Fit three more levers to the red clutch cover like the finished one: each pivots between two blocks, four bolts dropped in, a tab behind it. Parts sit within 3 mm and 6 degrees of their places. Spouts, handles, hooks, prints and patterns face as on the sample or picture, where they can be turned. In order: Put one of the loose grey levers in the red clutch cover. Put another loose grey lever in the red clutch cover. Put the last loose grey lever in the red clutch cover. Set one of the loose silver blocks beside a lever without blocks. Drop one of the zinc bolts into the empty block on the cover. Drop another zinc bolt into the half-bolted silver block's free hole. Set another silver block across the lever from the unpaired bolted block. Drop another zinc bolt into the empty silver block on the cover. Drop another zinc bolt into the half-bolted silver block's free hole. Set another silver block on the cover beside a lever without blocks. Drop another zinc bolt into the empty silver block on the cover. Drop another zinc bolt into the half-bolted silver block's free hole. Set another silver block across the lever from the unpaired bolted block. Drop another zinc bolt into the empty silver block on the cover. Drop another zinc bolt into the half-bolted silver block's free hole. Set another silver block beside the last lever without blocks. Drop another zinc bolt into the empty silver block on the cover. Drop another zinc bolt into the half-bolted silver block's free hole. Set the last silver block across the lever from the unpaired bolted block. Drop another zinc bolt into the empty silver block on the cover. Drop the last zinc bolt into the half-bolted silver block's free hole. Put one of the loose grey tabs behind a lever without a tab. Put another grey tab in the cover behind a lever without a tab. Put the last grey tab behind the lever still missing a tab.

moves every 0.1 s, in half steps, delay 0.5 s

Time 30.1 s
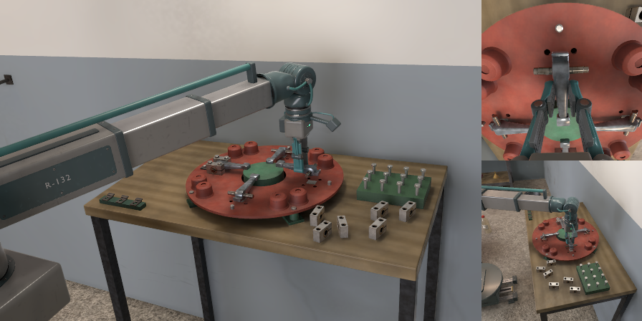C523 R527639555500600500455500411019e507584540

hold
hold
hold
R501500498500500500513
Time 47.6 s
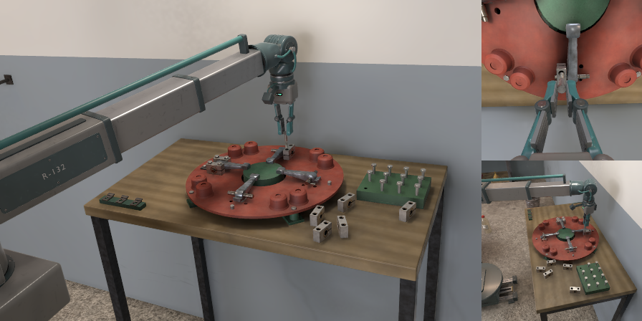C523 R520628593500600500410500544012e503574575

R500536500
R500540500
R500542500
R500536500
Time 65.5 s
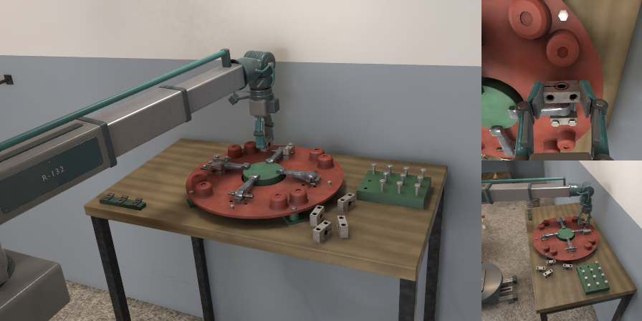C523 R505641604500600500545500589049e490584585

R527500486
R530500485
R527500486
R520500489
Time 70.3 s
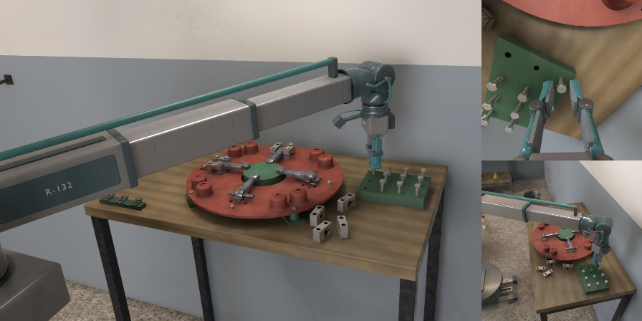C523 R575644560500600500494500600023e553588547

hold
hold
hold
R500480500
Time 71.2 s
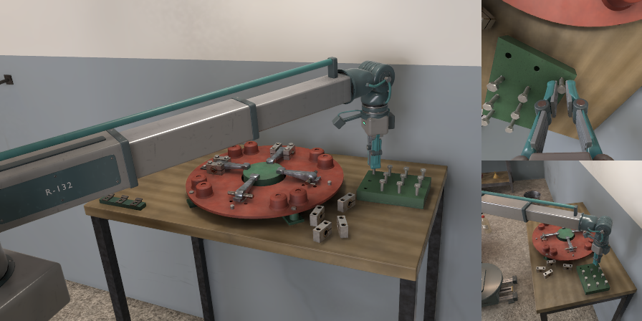C523 R575644560500600500494500600012e553588547

R390458565500450500500
R371478575500438500500
R357492583500432500500
R351498584500428500500
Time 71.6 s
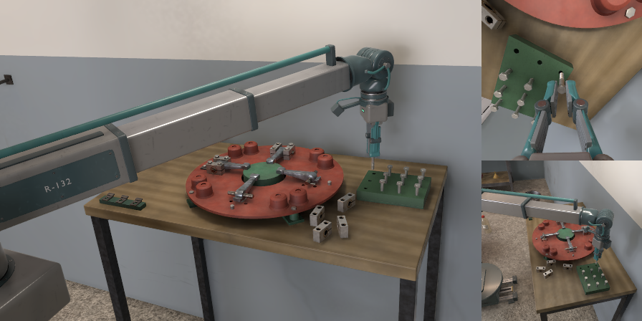C523 R574633561500600500492500600012e553580547

R350500586500428500500
R350500586500426500500
R351500584500426500500
R354500584499428502500
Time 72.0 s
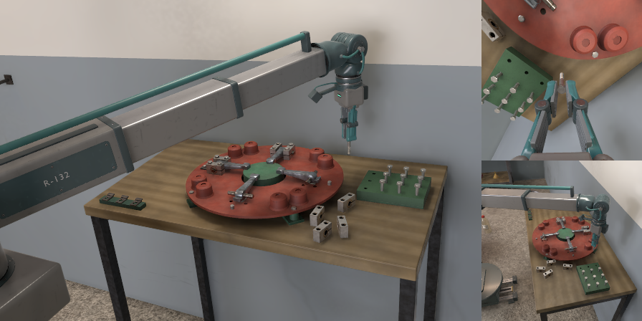C523 R558626570500600500467500594012e540572555

R368500576499438502500
R388502564499450502500
R424508543502466501500
R458514524
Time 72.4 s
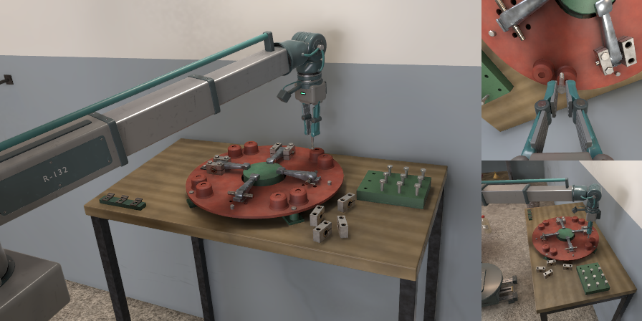C523 R535626584500600500433500575012e518572566

R482514511
R495510504500498500500
hold
hold
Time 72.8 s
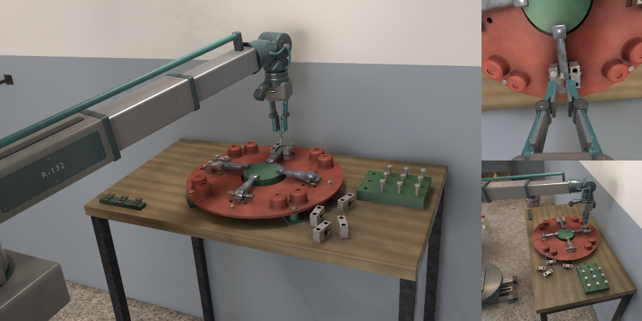C523 R515627595500600499413501549012e499572576

hold
R500506500
R500510500
R500518500
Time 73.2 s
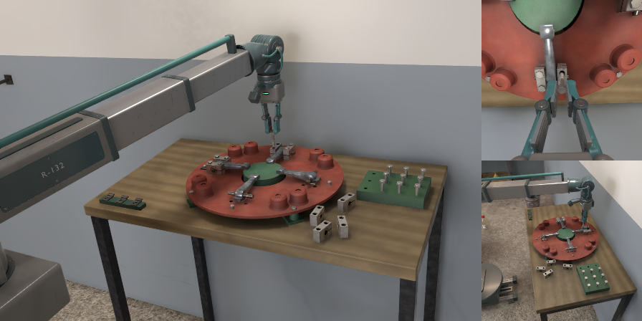C523 R511628597500600500410500544012e495574578

R500524500
R500530500
R500536500
R500540500
R500542500
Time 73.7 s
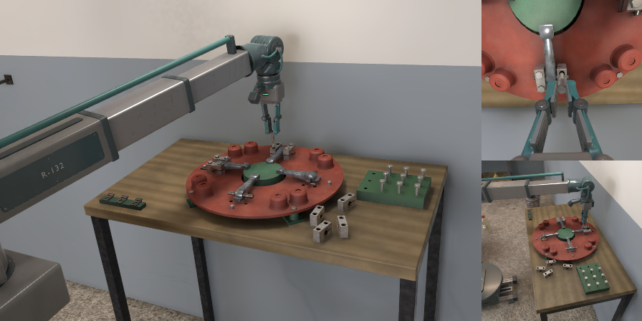C523 R511629597500600500410500544012e495575579

R500536500
R500528500
R500516500
hold
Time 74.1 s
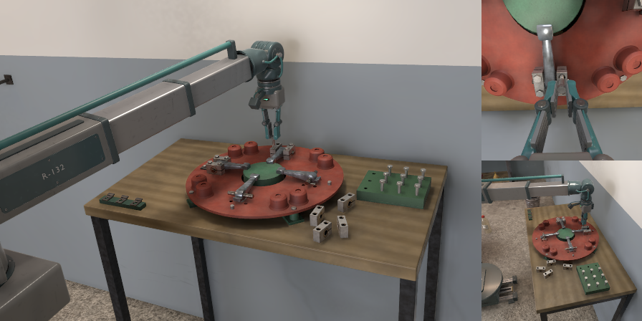C523 R511633597500600500410500544012e495578579

hold
hold
R500500500500500500510
hold
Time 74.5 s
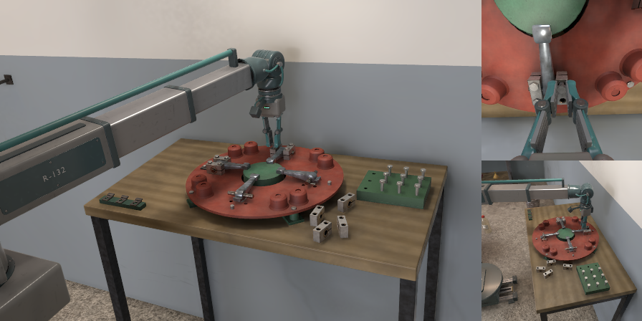C523 R511639597500600500410500545012e495583579

hold
hold
hold
hold
R501488498
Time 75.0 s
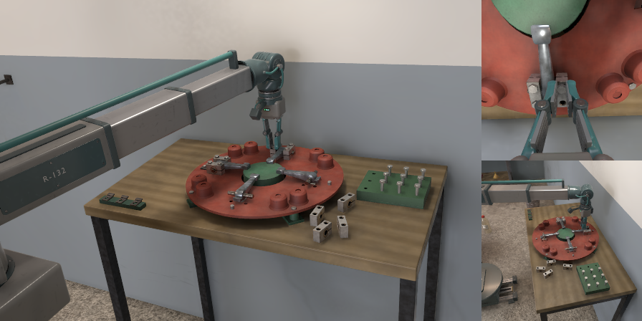C523 R511640597500600500410500545012e495584579

R506476494
R527476474
R552482451
R581494420
R604498401
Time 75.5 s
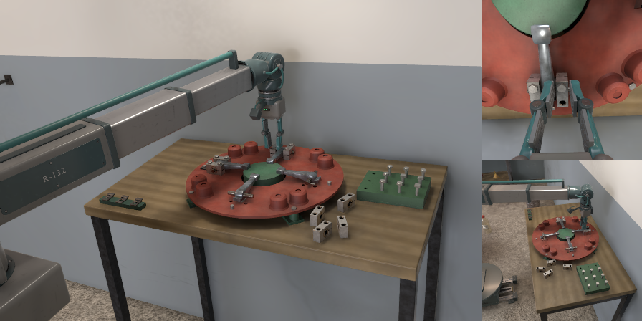C523 R511640597500600500410500545022e495584579

R618500386
R623500380
R627500377
R627500377
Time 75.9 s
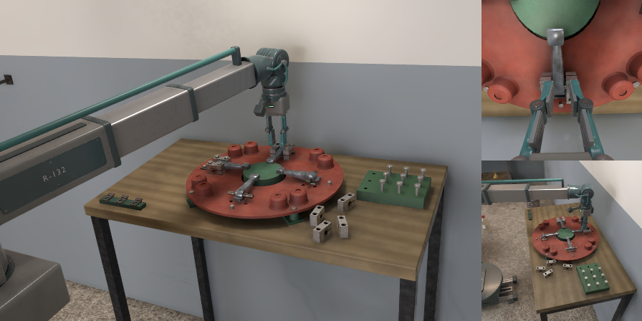C523 R516637593500600500410500545022e497582576

R627500377
R627500377
R627500377
R624500378
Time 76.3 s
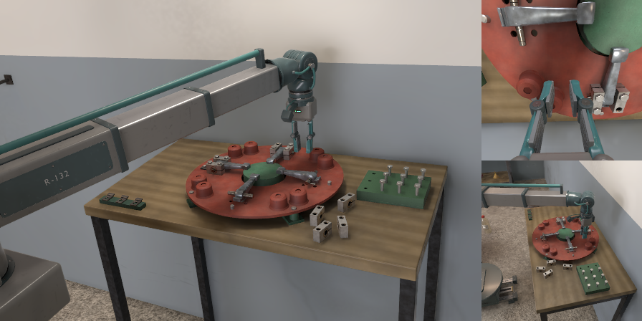C523 R533637576500600500410500545022e512581562

R617502387
R602506400
R575516428
R545524455
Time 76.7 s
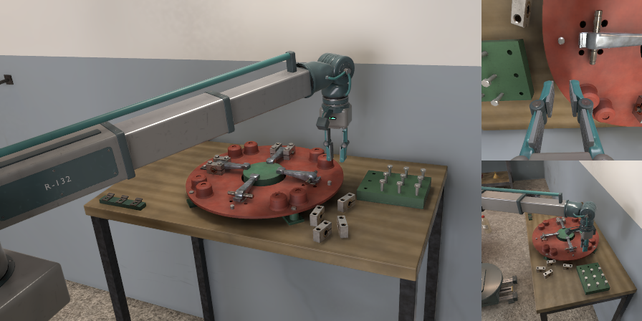C523 R553637557500600500410500544022e530581546

R521522480
hold
hold
R501500498
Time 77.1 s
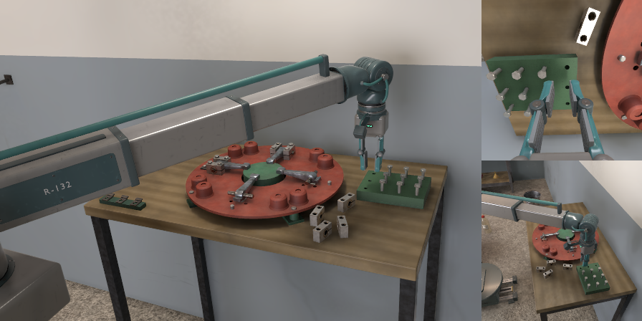C523 R570637540500600500410500544022e547581530

hold
hold
R500508500
R499514502
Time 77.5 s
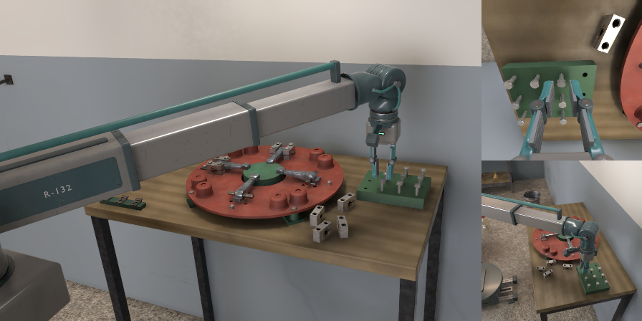C523 R574640536500600500410500544022e552584526

R499522502
R499522502
R500518500
hold
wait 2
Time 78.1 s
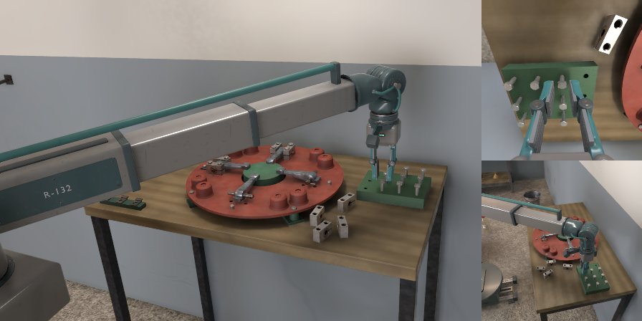C523 R574641536500600500410500545022e552585525

R500500500500500500478
hold
hold
hold
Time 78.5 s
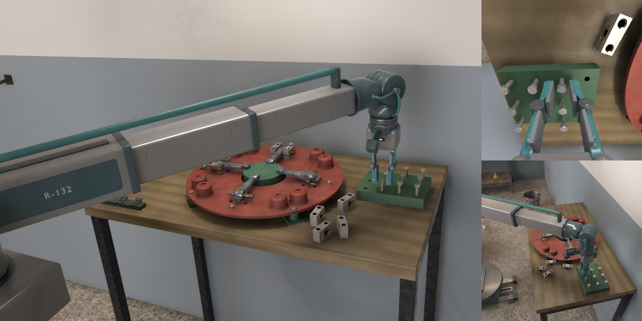C523 R574644536500600500410500545022e552587526

hold
hold
hold
hold
hold
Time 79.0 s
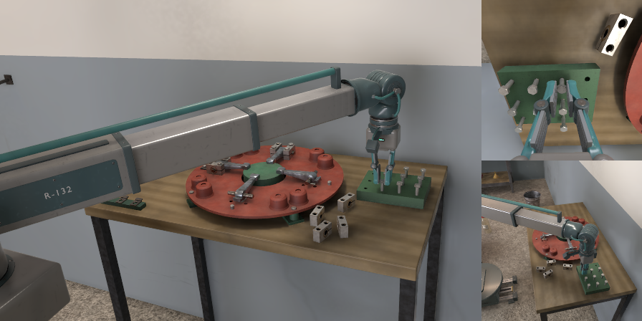C523 R574644536500600500410500545013e552588526

hold
R500480500
R499458502
R494426506
R485406517
R461412542
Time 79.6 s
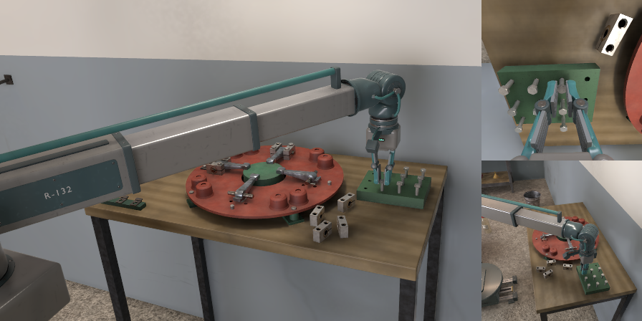C523 R574644536500600500410500545012e552588526

R435432571
R411460601
R395480620
R386492628
